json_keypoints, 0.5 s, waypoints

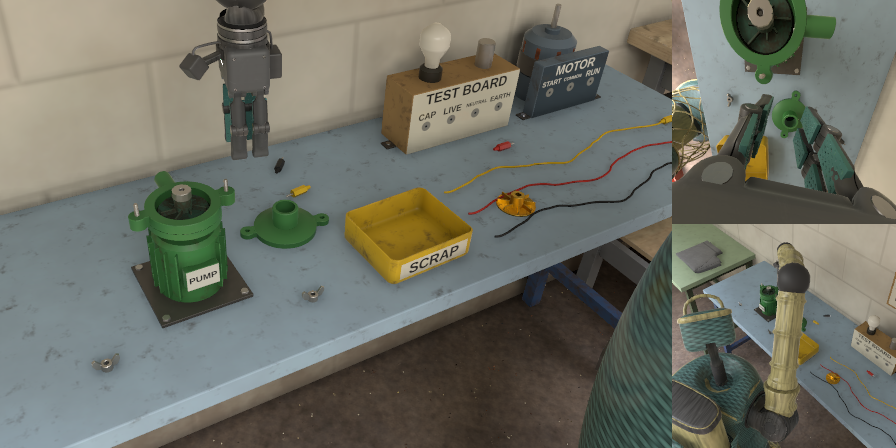R 735 105 988, 0 0 -100, 83 -56 0, 38. Camera 108 717 1519, 47 -63 -62, -78 -63 5
{"arm": {"points": [735.0, 105.0, 1108.2, 711.1, 121.6, 988.2, 759.1, 89.2, 988.2]}}

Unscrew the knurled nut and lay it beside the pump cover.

{"arm": {"points": [742.2, 203.9, 1116.1, 719.2, 221.0, 996.0, 766.4, 187.4, 996.1]}}
